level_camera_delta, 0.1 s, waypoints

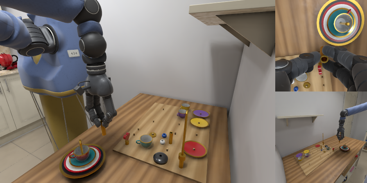R -129 284 467, 2 100 0, -79 1 62, 2, tips 0 -12 176, 15 11 177, -15 13 178. Base. Camera 475, 0 35 94, 100 1 0

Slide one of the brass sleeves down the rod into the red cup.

R433497488500500502499t500507497i500497498m500494498 B500500500
